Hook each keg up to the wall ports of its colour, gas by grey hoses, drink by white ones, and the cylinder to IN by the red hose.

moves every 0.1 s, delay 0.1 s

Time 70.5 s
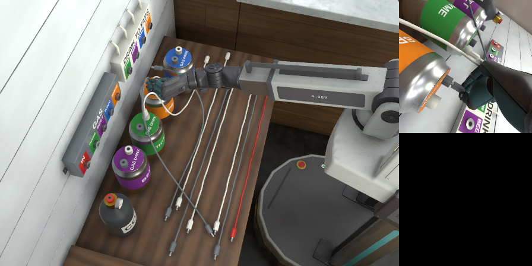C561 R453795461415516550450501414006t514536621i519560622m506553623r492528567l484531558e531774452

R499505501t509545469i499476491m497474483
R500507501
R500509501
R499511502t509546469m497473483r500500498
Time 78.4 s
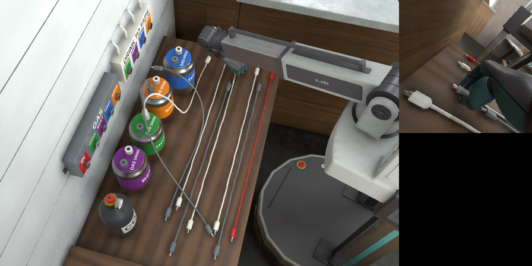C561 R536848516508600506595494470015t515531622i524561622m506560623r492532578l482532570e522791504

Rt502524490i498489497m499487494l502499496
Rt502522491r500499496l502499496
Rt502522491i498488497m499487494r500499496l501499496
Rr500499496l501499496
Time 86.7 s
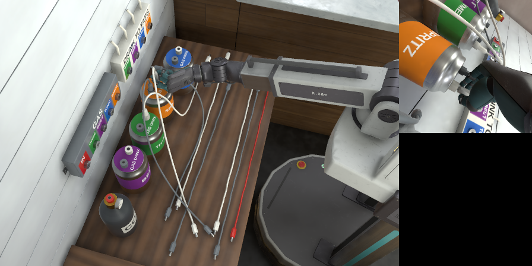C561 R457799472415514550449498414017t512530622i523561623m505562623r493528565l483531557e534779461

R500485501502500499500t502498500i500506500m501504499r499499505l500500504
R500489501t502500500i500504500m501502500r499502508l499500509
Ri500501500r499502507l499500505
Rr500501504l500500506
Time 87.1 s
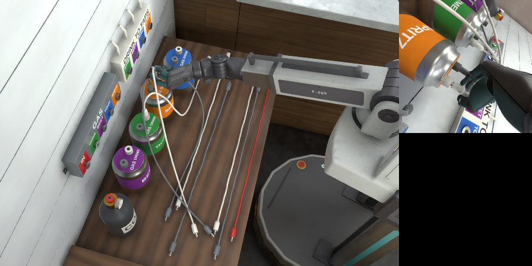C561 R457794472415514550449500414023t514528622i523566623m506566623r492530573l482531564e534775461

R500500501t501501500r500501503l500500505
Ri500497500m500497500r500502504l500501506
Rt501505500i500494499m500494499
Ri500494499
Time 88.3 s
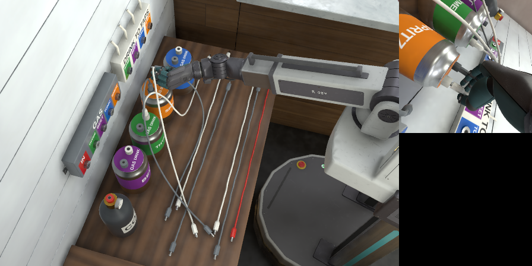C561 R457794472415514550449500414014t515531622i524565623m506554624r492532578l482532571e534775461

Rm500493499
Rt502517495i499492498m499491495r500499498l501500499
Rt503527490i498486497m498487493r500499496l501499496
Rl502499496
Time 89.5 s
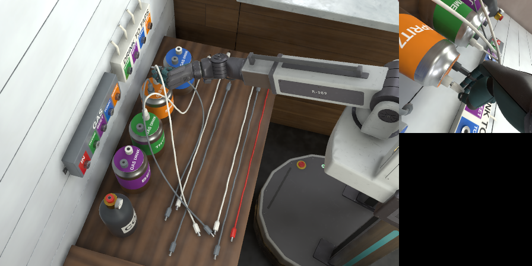C561 R457794472415514551449500414005t514534622i523557622m507551624r492529568l483530559e534775461

R499503501i496477490r500500496
R500504501r500500496l500501499
R500506501
R499508501
R499510501
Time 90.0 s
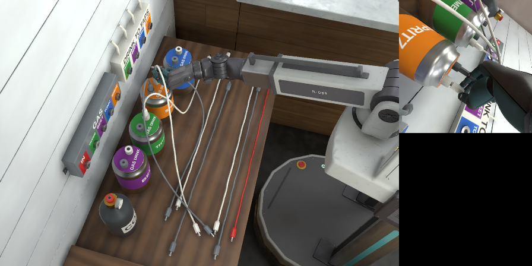C561 R457795472415514550449500414005t514534622i523557622m507550624r492529565l483531557e534776461

R499511501
R499511501
R499512502
R499511502
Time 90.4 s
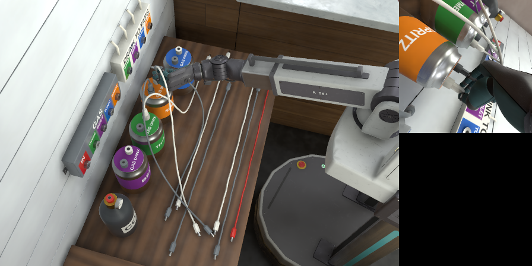C561 R457796472415513550449500414005t513534622i523557622m506550624r492529565l483531557e534777461

R499509502
R499506502
R499503502
hold
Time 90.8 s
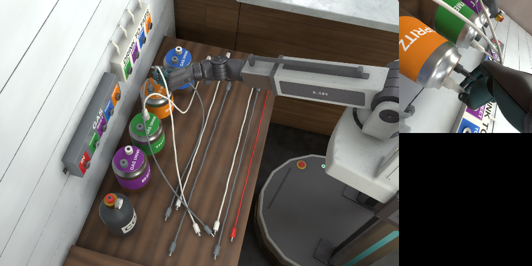C561 R457796472415513550449500414005t514534622i523557622m506550624r492529565l483531557e534777461

hold
R499502502t509548470m496474483
R499501502t506535482i498487495m498486490r499500503l500500502
Rt502510496i500501500m500505497r499502510l500500509
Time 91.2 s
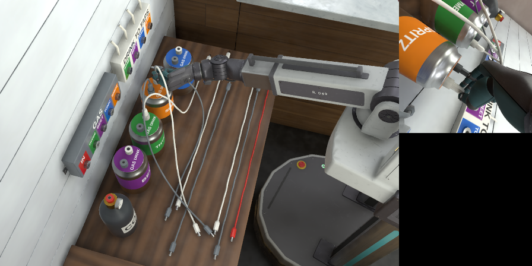C561 R457796472415514550449500414005t514534622i523557622m507551624r492529565l483531557e534776461

R499500502t501496499i500509501m501517500r499501508l500500511
Rt502493500i500508501m500515499r500501505l499501510
Rt502492501i500507501m499512500r500501503
R500499501i500503500m499503499r500501503l500502504
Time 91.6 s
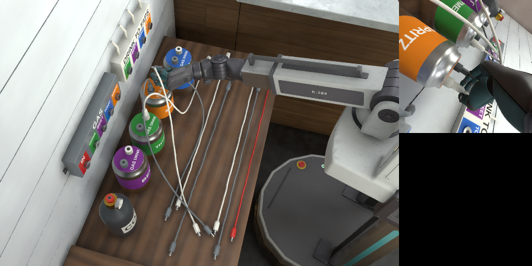C561 R457796472415514550449500414021t515530622i524566623m507566623r492530574l482531567e534776461

Rt500499500i500501500m500499500
Rt500501500i500499500r500501502
hold
R501500501t500499500i500501500m500502500
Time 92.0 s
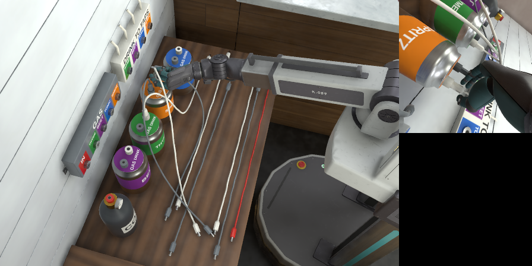C561 R457795472415514550449500414024t515528622i524567623m506567623r492531578l482533570e534776461

R505498498m500502500
R511496495501499500500
R523498495506495498500
R534502497512491496500
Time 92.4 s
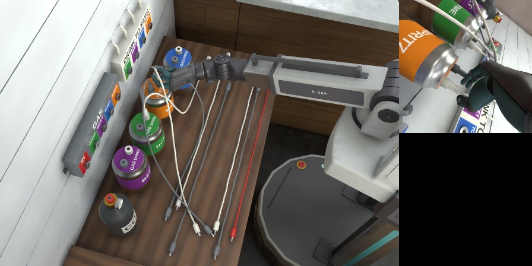C561 R462794470414513548452504413027t515527622i524568623m506569623r492532578l482533570e539774460

R538510502516487493500
R537518508519484490500
R537522512519482487500
R539523513518482485500
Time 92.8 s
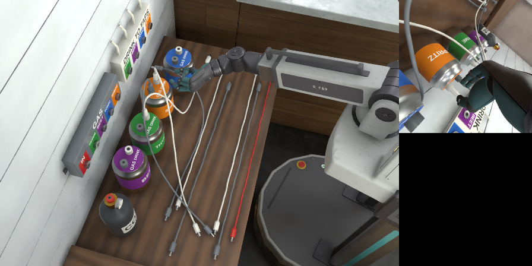C561 R478800471406514532474532409027t515527622i524568623m506569623r492532578l482533570e551772467

R540522513517483483500
R539521513517483482500
R538520514516483480500
R537519514515483479500
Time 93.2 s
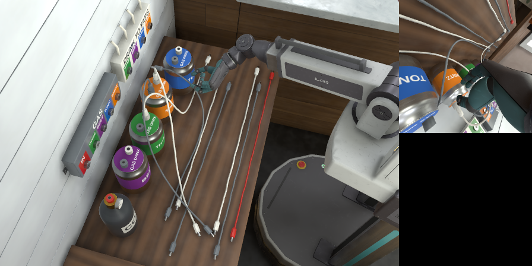C561 R495809475406532513507556417027t515527622i524568623m506569623r492532578l482533570e557768474

R535517514514484478500
R534516514513485478500
R533515515512486477500
R532514515512487476500
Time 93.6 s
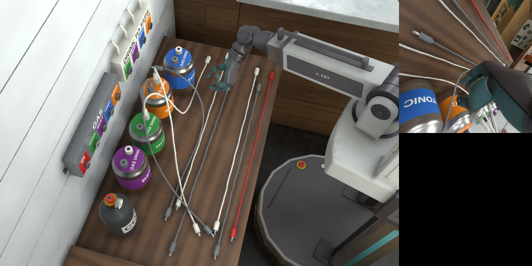C561 R510817480418558502543562434027t515527622i524568623m506569623r492532578l482533570e556763479

R531512514511487475500
R531512514511488474500
R529511515511489474500
R527511515510489473500
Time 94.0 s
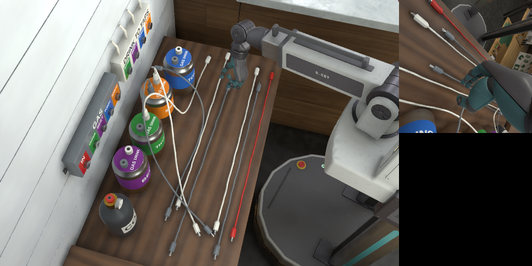C561 R525823485443582500573550454027t515527622i524568623m506569623r492532578l482533570e550761480

R520513515509490473500
R510516514509490473500
R496520510509489473500
R485523507508488475500
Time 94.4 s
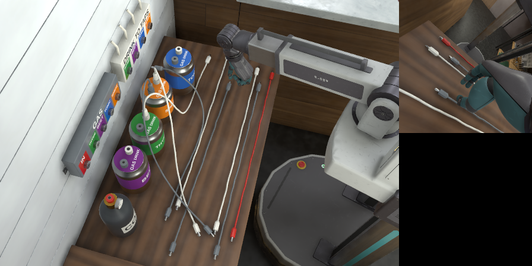C561 R531830490478597505593523472027t515527622i524568623m506569623r492532578l482533570e535768479

R483519504507490480500
R487513503505494486500
R493507502503497493500
R498503501
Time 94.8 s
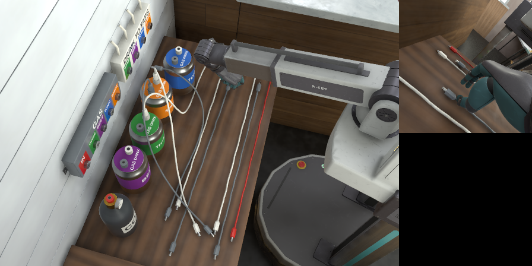C561 R527836492499599511599503483027t515527622i524568623m506569623r492532578l482533570e520778476

hold
hold
R499505504
R499510507
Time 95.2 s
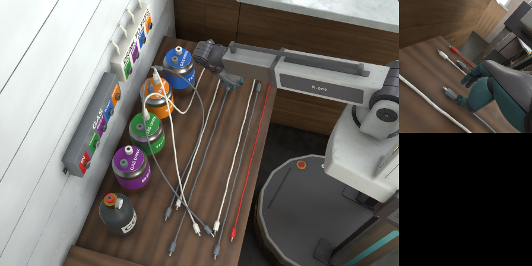C561 R527837492498599511599503484027t515527622i524568623m506569623r492532578l482533570e520779476

R499516509
R499520509
R499521507
R499517504
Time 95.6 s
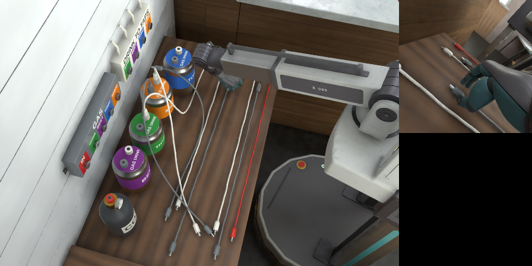C561 R526845495498599511599503483027t515527622i524568623m506569623r492532578l482533570e519786479

R499511502
R500506501
R500503501
hold
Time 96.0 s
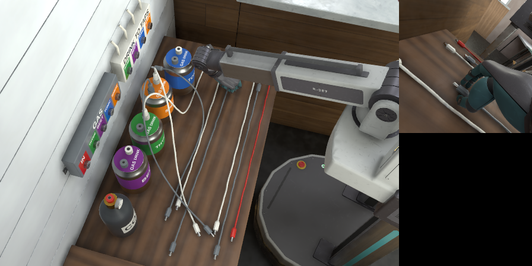C561 R526848496499599511599503483027t515527622i524568623m506568622r492532578l482533570e519788480

hold
R499501501500501500500t500504500i500496500m500498501
R499501502t500506500i500494500m500497501
R499501502500501500500i500494500m500496501
Rt500505500i500494499m500495500
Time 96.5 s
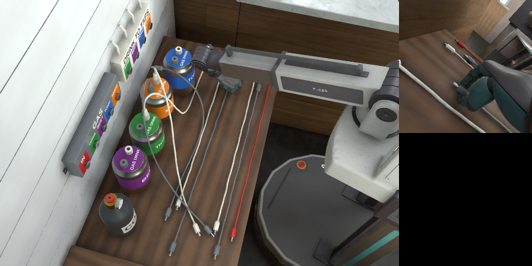C561 R526847496499599511598503483020t515531622i524564623m506566623r492532578l482533570e518788480

Rt500504500i500495499m500495500
Rt500499500i500499500m500494500
Rt500499499i500501500m500495500
Rm500495500
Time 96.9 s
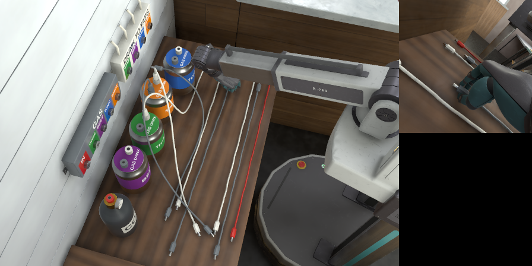C561 R526847496499599511598502482016t515531623i524562623m507561623r492532578l482533570e518788481

Rt500503500i500499500m500499500
Rt501511497i499495499m499496498r500499498l501499499
Rt502520493i498491498m499492496r500499496l501499496
Rt503524490i498488497m499489494l502499496
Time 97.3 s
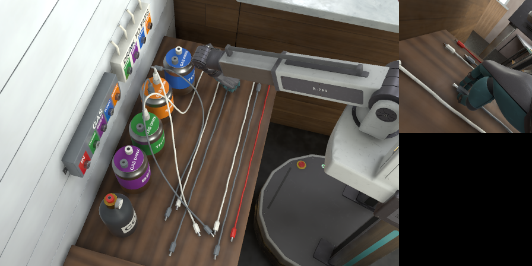C561 R526847496499599511598502482013t515532622i524561623m506560623r492531577l482532570e518788481

R499500500t503522491m499489495r500499496l502499496
R499494500501500502500t503522491m499488495r500499496l502500496
R500485500501501504500m500489495r500499496l501499496
R501474501499503510500r500499496l501499496
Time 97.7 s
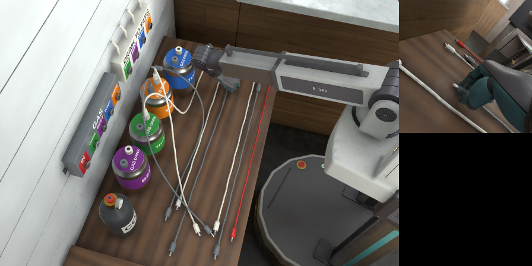C561 R526846496498599512598505482012t515533622i523560622m505559623r492530573l484531564e520785480

R502467501497505516500r500499496l500499496
R501469500494508522500
R499476499492510526500t503523490r500499496l500500498
R496479499491510528500
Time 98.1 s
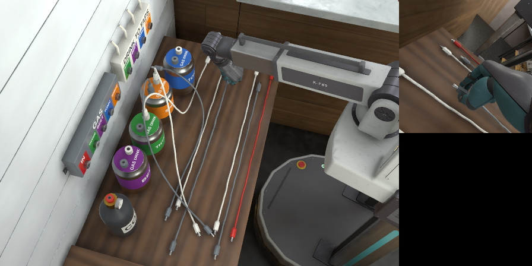C561 R525835496478597508594524474012t515533622i524559622m507559623r492529569l484530559e529772482

R494478499492511528500i498491497m498489495r500500496l500501499
R493477498492512528500
R491477497492512528500
R489477497492512527500r500500497l501500500
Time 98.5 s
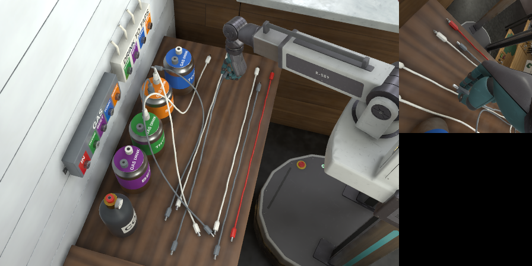C561 R521823494438578505568557453011t514533622i523560622m506559623r492529566l483531557e552761486

R487477497492514527500
R485477497492515527500
R482478497492515527500
R478479498491515526500
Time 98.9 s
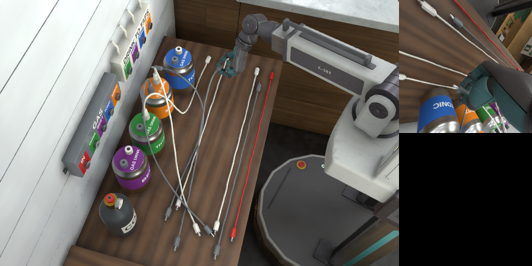C561 R514812493415551514531570436011t514533622i523560622m506559623r492529565l483531557e565760483

R474479500490516526500
R470480501490517525500
R468481501489518524500
R466481499487518522500
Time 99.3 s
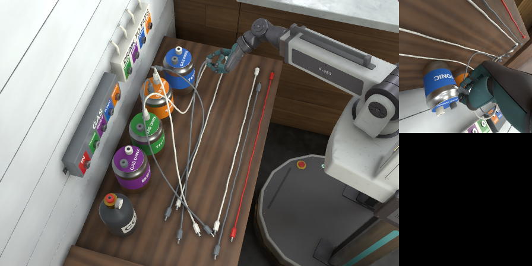C561 R503802494407521532489565425011t514533622i523560622m506559623r492528565l483531557e567765479

R466479497486518521500
R466479494484519520500
R467479492483519519500
R466480493482518516500
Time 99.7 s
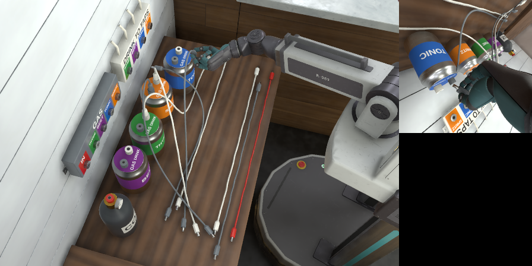C561 R489792493416504554451539422011t514533622i523560622m506559623r492528565l483531557e560768470

R466483495482517514500
R472488497485513510500
R481493498489508506500
R490497499
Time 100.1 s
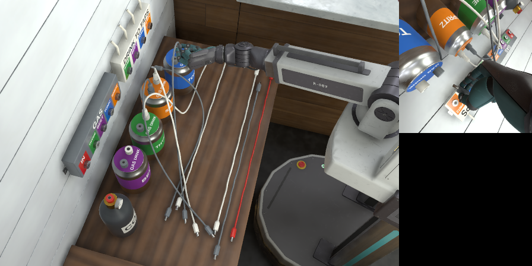C561 R477786492429505571430512429011t514533622i523560622m506559623r492528565l483531557e551768464

R496499500498501501500
hold
hold
R500501501
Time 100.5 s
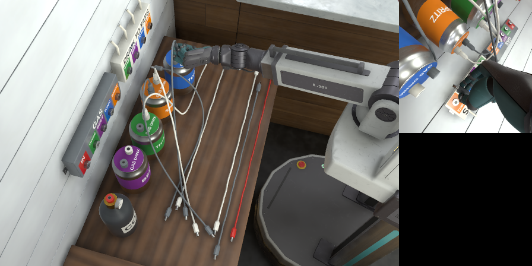C561 R476785492431507572429508430011t514533622i523560622m506559623r492528565l483531557e550768463

hold
R499503502499500500500
R496509505497500498500
R495516507495500497500
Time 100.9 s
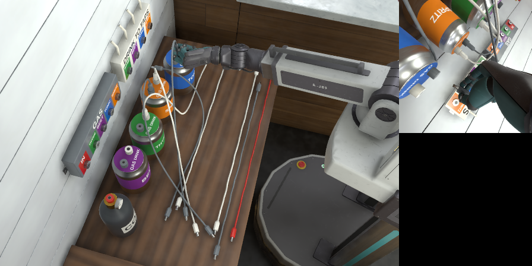C561 R476786492431507572429508430011t514533622i523560622m506559623r492529565l483531557e550768463

R495520507494500496500
R496519506495500497500
R498514504497500498500
R499509501
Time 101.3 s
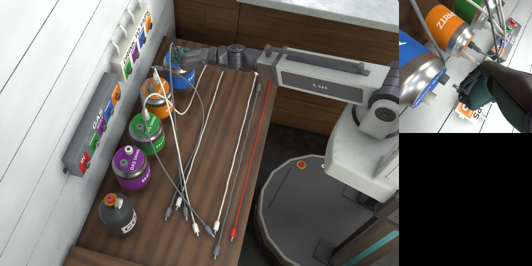C561 R474794494431515571429506430011t514533622i523560622m506559623r492528565l483531557e547773467

Rt505522491m500488494
hold
hold
hold
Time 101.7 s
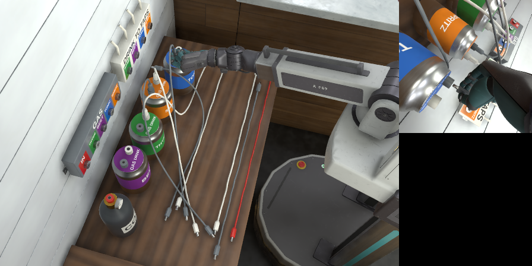C561 R473795494431516571429506430011t514533622i523560622m507559622r492528565l483531557e547773467

hold
hold
R501500501
R501501502
R500502502500500499500
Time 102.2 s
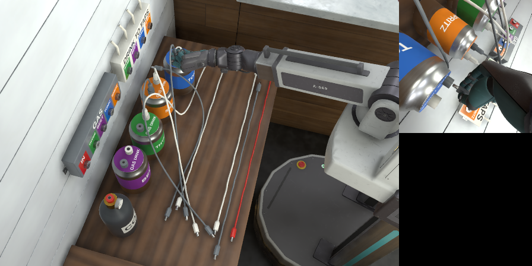C561 R474796494431516571429506430011t515533622i523560622m507559622r492529565l483531557e547773467

R500504501
R500505500
R500505501
hold
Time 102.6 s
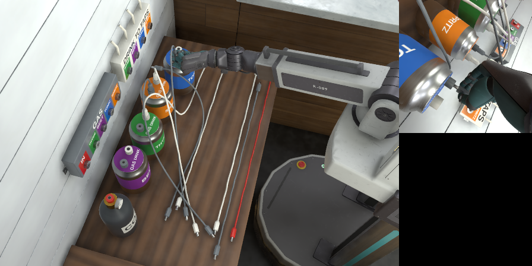C561 R474797494431516571429507430011t515533622i523560622m507559622r492529565l483531557e547774467

R500502501
hold
hold
R500504502499500499500
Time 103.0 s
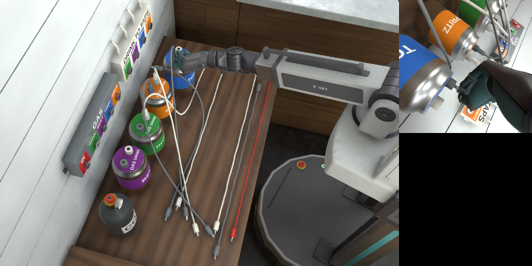C561 R474797494431516571429507430011t514533622i523560622m507559622r492529565l483531557e547775467

R500507502499500498500
R500508502
R501509502
hold
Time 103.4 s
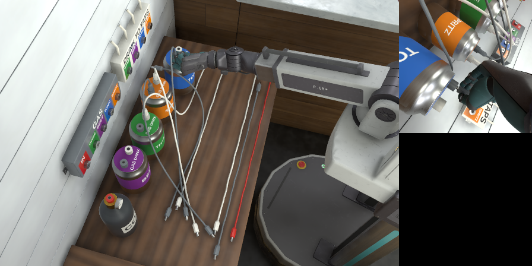C561 R474799494431517570430507429011t513533622i523560622m507559622r492529565l483531557e546776467

R500505503500501499500
R500505503
hold
Rt507522491
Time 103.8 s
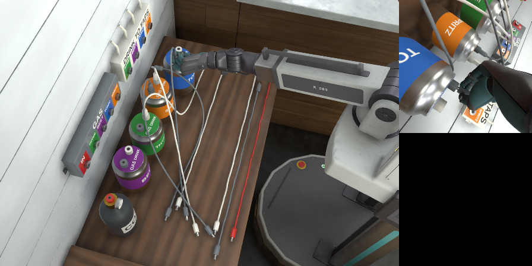C561 R474799494432517571429507430011t512533622i523560622m507559622r492529565l483531557e546776467

hold
R500503503t504510497i500496499m499494498r500500499
R499502503t500499500i500501500m500501500r500500501l501500500
R499502503r499500500l499500500
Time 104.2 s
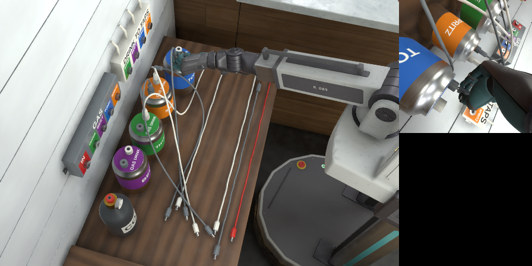C561 R474799494432518571429508430013t512532622i523560622m506560623r492528565l484531557e546776467

R499500503r500500499l499500500
R499499503t500499500i500501500m500501500r500500499l500500501
R499499502i500501500l501500500
R499494501498500502500t500496500i500503500m500503500
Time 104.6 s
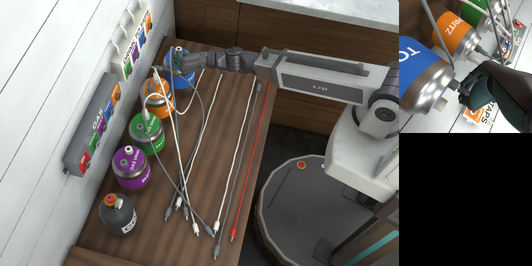C561 R473799495432518571429508430016t512531622i523562623m507562623r492528565l483531557e546775467

R499486501495500505500t500497500
R499486501495500505500
R499493501t501500500m500502500r500500504l500499505
Rt502501500i501501500r499502509l500500508
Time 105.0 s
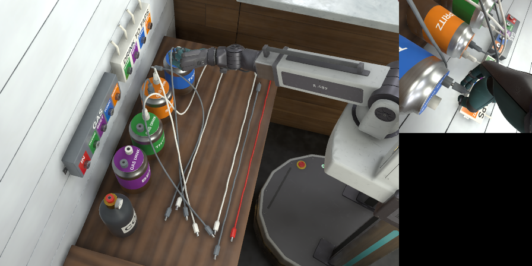C561 R473794495431518570429500430022t512528622i523565623m507565623r492528566l483530557e546773467

hold
R500500501r499501505l499502508
Rt501500500r500501503
Rt501502500i500499500m499498500r500501504l499502506
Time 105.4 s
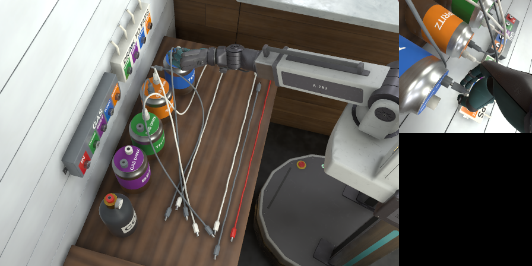C561 R473794495431518570429500430022t514529622i524566623m507566623r491530575l482531567e546773468

Rt501505500i500496500m499495500l500501504
hold
Rt500504500i500496500m500495500
Rt500499500i500496499m500495500
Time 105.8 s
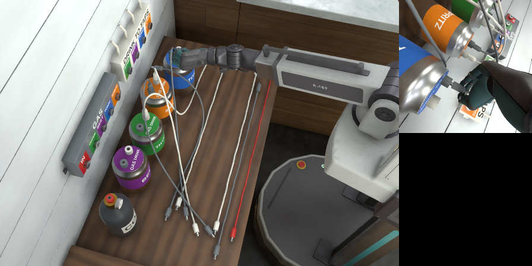C561 R473794495431518570429500430014t515533622i524562623m506561623r492531578l482532570e546773468

Ri500499500m500495500
Rm500495500
Ri500502500m500495500
Rm500495500
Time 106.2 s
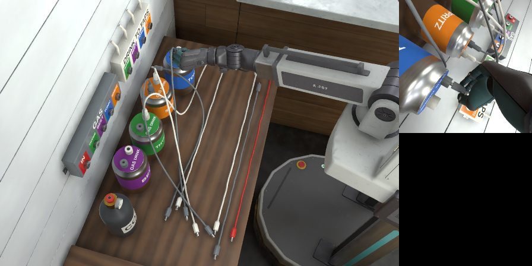C561 R473794495431518570429500430012t515531622i524562623m506555623r492531578l482532570e546773467

Rm500494500
Rm500494499
Rt501511497i499494499m500495497r500500499
Rt503523492i498488497m499490494r500499496l501500497
